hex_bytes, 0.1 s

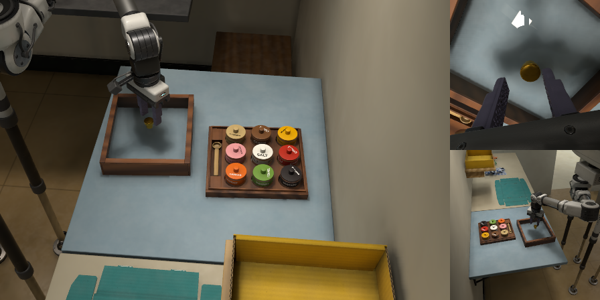R -173 930 930, -1 100 -2, -73 1 69, 42. Base. Camera 1026, 2 75 66, 100 -2 0

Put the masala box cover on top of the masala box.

8018148038147FC8059EA800800800
